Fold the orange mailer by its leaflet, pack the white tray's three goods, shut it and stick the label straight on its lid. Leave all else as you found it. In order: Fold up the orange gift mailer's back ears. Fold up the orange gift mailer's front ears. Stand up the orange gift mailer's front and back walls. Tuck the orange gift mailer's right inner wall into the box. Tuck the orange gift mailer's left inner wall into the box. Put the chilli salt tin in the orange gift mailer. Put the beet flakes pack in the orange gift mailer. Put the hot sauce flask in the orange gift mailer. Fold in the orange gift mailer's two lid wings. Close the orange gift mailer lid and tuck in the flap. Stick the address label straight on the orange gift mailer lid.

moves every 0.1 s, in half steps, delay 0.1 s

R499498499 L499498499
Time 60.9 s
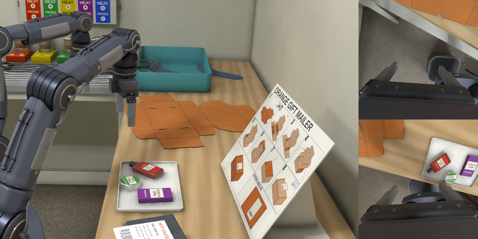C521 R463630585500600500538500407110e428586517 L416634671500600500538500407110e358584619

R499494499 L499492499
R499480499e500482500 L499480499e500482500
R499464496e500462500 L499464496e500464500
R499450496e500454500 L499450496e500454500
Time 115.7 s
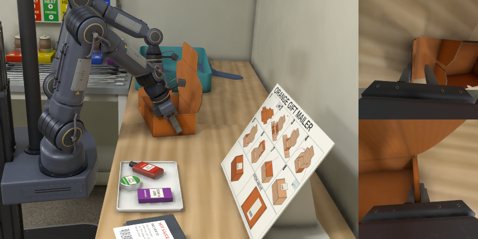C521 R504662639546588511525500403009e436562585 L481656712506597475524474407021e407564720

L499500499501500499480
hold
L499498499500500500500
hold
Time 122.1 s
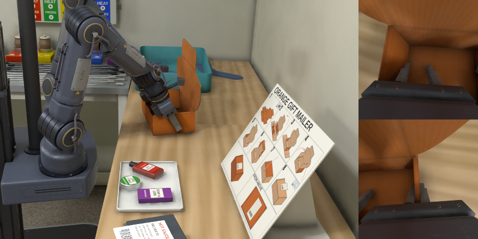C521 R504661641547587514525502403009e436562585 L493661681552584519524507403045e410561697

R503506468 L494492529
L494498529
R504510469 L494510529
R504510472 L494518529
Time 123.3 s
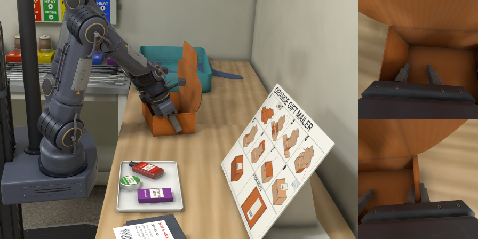C521 R504662641545588511525500403009e437562587 L493664681552583517523506403046e411561696

L498478510501496501504
L496448501497496503500
L490424498493500507500
L483414502491500508500
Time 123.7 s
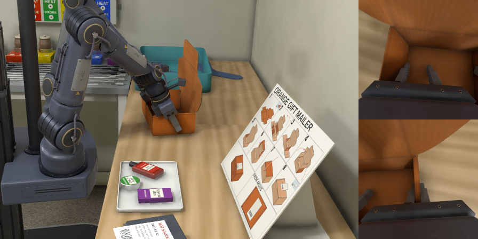C521 R504661640545588515525503403010e436562584 L493657679550585517526504403045e407560701

L481412503491502508511
L482430516495500507500
L484458530498500504500
L487484545
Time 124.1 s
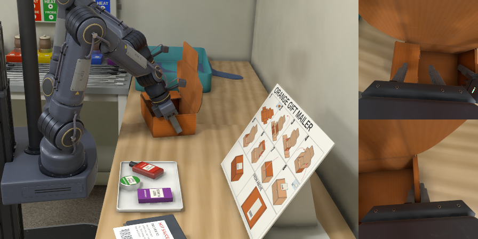C521 R505662638545588512525500403009e436562585 L489643681546588512525500403056e400560709

L486494556
L490498545
L496498520
hold
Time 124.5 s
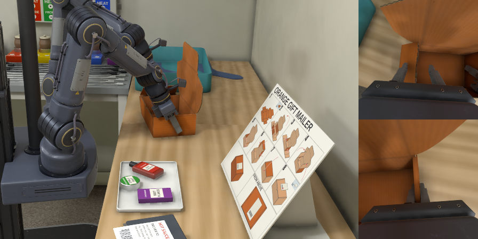C521 R505662638545589512525500403009e436562585 L487641690546588512525500403056e394561714

hold
hold
L497496500497500500500
L498486507483500496500
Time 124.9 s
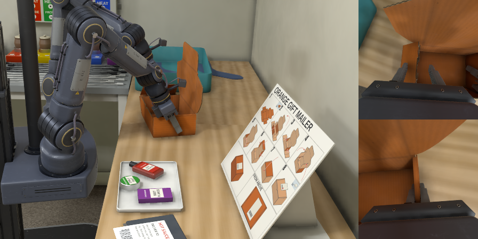C521 R505662638545589512525500403009e436562585 L487641691546588512525500403056e394561715

L499476517471500492500
L496478528464500490500
L491488532461500490500
L490502534459500491500
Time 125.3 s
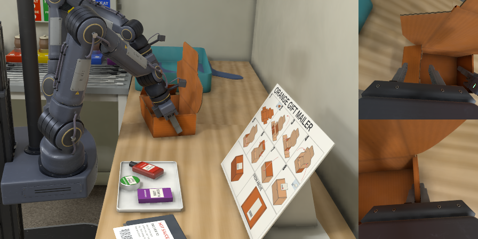C521 R505662638545589512525500403009e436562585 L487637695550586493524478405056e384563721

L489514532462500491500
L490528528461500490500
L493536520464502490500
L499544501473500492500
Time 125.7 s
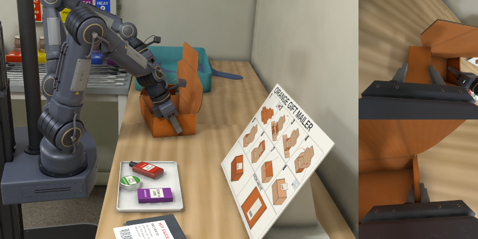C521 R505662638545589512525500403009e436562585 L485640701555578472522453414056e381564723

L504546480487500495500
L507526464504500502500
L509498454520502507500
L509488451531502507500
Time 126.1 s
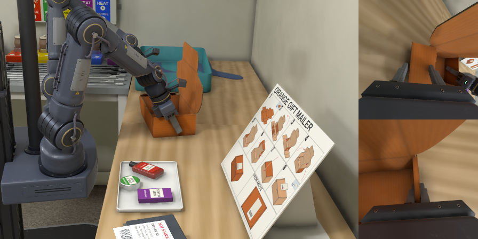C521 R505662638545589512525500403009e436562585 L486648697557575465521446419056e387563721

L509494451536500507500
L512504454536500507500
L510512461535498509500
L509524478535498509500
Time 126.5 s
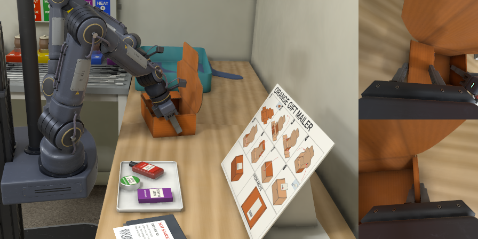C521 R505662638545589512525500403009e436562585 L488648689553583482523466409056e391561717

L507530493531500507500e541492441
L504522502518500505500
hold
hold
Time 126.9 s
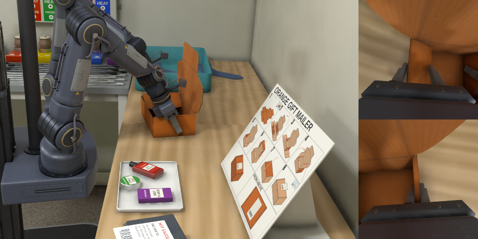C521 R505662638545589512525500403009e436562585 L490653686548588501525488404056e399560706

hold
hold
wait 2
L497502500
hold
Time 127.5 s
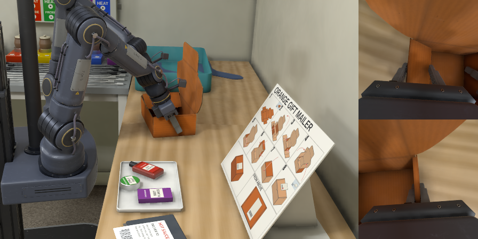C521 R505662638545589511525500403009e436562585 L490653686548588501525488404056e399560706

L499500499
hold
hold
L499512511508500500500
L500528524518500502490
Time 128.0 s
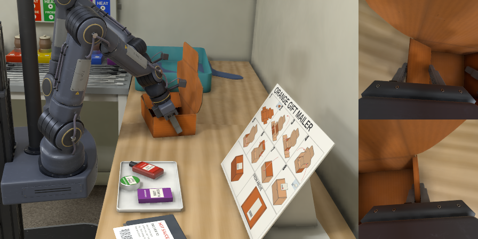C521 R505662638545589512525500403009e436562585 L490654687548588503524490404057e400560705

L500542530518500505479
L505544526514500503500
L502528514
hold
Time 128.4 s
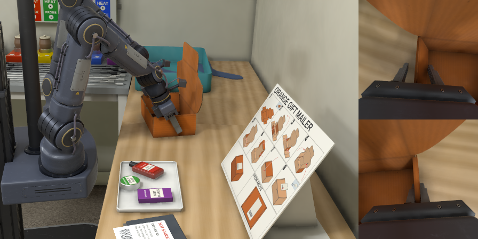C521 R505662638545589512525500403009e436562585 L491661691546588511524500403039e406560699

hold
L497502506500500500464
hold
hold
